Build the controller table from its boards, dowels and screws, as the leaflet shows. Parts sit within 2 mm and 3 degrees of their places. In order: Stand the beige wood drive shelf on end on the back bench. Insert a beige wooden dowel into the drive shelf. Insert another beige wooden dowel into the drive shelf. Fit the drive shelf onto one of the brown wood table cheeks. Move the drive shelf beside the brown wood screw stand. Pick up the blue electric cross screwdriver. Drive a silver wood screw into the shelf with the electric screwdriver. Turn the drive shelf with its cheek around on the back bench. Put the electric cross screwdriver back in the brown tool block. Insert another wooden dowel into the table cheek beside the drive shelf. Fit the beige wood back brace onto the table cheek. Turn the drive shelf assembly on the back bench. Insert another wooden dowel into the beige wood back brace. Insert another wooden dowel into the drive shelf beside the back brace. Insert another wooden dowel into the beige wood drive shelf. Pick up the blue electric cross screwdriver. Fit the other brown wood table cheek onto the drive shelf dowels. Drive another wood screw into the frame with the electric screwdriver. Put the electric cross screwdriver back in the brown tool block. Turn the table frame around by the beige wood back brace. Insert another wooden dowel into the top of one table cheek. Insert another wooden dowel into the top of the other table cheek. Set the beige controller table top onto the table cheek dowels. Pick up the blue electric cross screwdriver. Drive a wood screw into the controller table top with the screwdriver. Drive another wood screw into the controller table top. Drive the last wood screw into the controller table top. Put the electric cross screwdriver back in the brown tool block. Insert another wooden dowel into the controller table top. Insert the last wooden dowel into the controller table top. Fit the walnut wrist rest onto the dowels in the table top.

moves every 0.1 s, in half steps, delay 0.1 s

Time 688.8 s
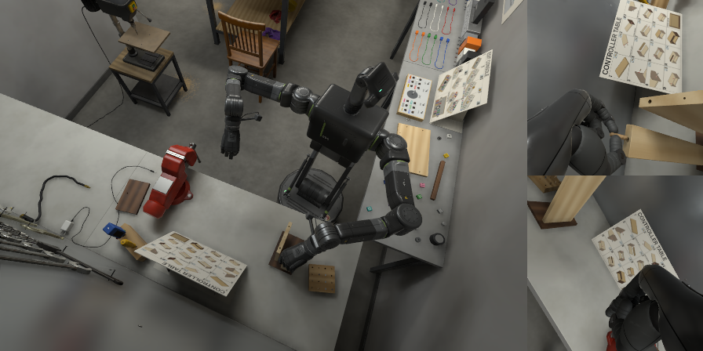C566 R465761397483599500499500400000t521544580i518547624m506544574r490540566l477539560e468745492 L523768281495596471597512523000t517463606i519447608m506456566r490458559l478459554e624737315

L503506497m500500498
L503508500
L501506501
Lt501495498i500504498m500499499r500499499l500500499
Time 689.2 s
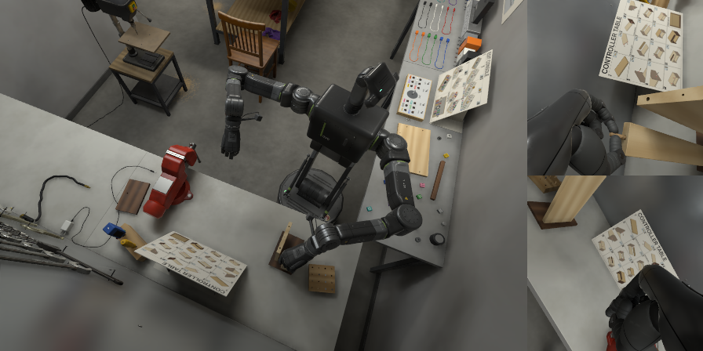C566 R465761397483599500499500400000t521544580i518547624m506544574r490540566l477539560e468745492 L523770281495595471597512523000t517463606i519447607m506456564r490458558l478458552e625738315

Lt502494497i501505497
Lt501493497i501506497r500499499
Lt501492496i501507496r500500499
Lt502486492i502513492m500500501
L501500501t504478485i505519485r500501500
Lt504475483i505522483
Li505522482m500500499
L503504500t505475482r500499499
L503514500e506500500
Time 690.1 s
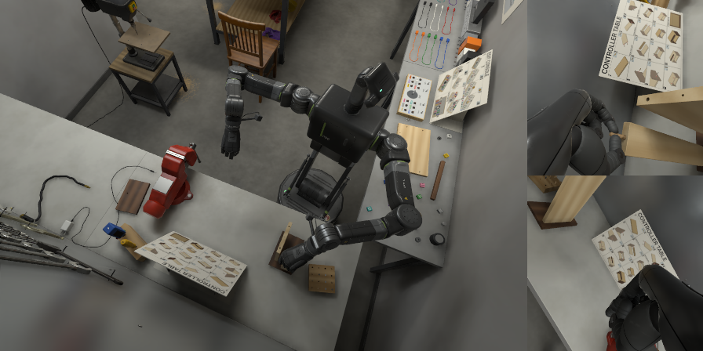C566 R465761397483599500499500400000t521544580i518547624m506544574r490540566l477539560e468745492 L523769281495595471596512523000t517462606i519447608m506455563r490458557l478459551e624738315

L503524500
L503530500
L503536497
L503542497
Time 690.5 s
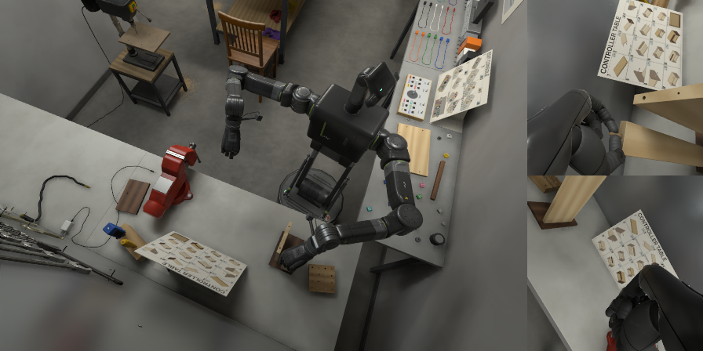C566 R465761398483599500499500400000t521544580i518547624m506544574r490540566l477539560e468745492 L523771281494595470596513523000t517462606i519447608m506455563r490457556l478459551e625738315

L503536497
L503522497
L500512497
L497504497500500497500
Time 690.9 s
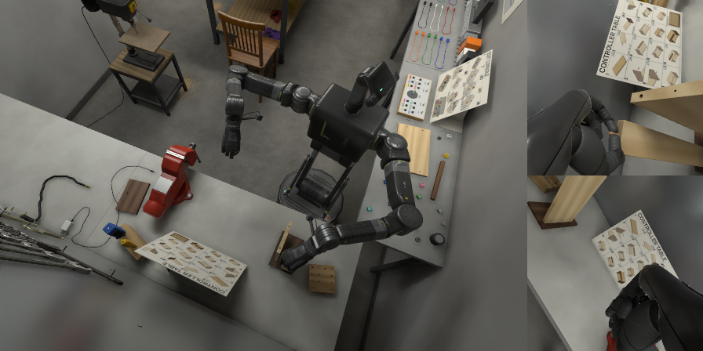C566 R465761398483599500499500400000t521544580i518547624m506544574r490540566l477539560e468745492 L523772281494595470596513523000t517462605i519446608m506455563r490457556l478459551e625739314

L499500499t502487493i503513492
Lt500500499i500501500
Lt500501500i500499500
Lt500502500i500498500
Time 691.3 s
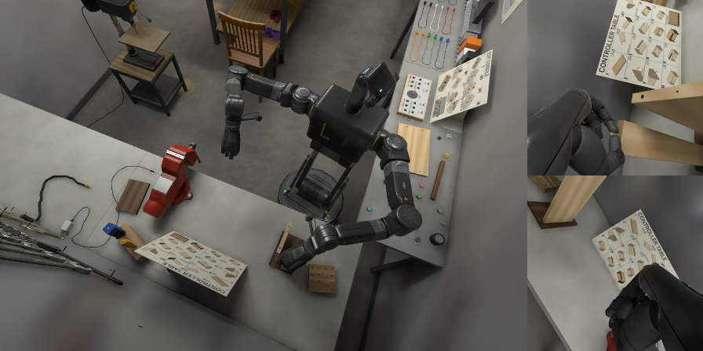C566 R465761397483599500499500400000t521544580i518547624m506544574r490540566l477539560e468745492 L523772281495595470597512523000t516463606i519447608m506455563r490457556l478459551e625739315

Li500497500
L503500500t500502500i499497500
Lt500504501i499495500
hold
Lt501503500
